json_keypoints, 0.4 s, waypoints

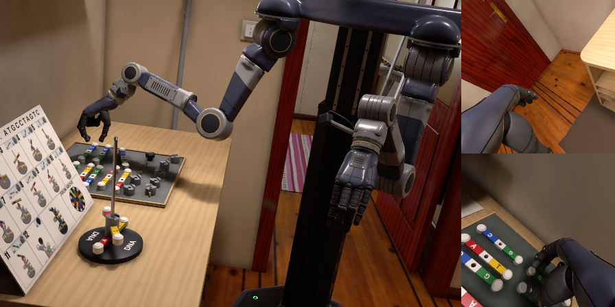R 256 -688 856, 4 3 -100, 48 -88 0, 26, tips 15 27 124, 24 68 125, 7 68 125, -10 40 66, -21 40 60. L 472 125 951, 0 0 -100, -100 0 0, 96, tips 15 12 123, 21 -106 124, 4 -106 125, -13 -107 122, -28 -104 102. Base. Camera 1460 254 1417, -87 -35 -35, -41 90 12
{"right": {"points": [250.9, -691.1, 976.3, 244.9, -667.7, 856.6, 267.0, -707.7, 856.3], "thumb": [15.3, 27.4, 124.2], "index": [23.6, 67.6, 125.5], "middle": [6.6, 68.5, 125.0], "ring": [-10.3, 40.1, 65.9], "little": [-21.5, 39.6, 59.8]}, "left": {"points": [472.5, 125.2, 1070.9, 414.3, 125.3, 951.0, 530.3, 125.3, 950.8], "thumb": [15.0, 12.0, 123.1], "index": [21.1, -105.7, 124.2], "middle": [4.0, -106.2, 125.3], "ring": [-12.6, -106.9, 121.5], "little": [-28.2, -104.4, 102.2]}, "base": [0.0, 0.0, 0.000]}

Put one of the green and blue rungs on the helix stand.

{"right": {"points": [177.9, -755.4, 966.0, 171.4, -737.2, 846.0, 184.9, -773.4, 846.0], "thumb": [15.3, 33.8, 122.9], "index": [23.6, 62.9, 124.3], "middle": [6.6, 65.1, 123.8], "ring": [-10.3, 40.1, 64.6], "little": [-20.6, 39.6, 58.5]}, "left": {"points": [472.2, 125.4, 1070.9, 414.1, 125.5, 951.0, 530.1, 125.5, 950.8]}}
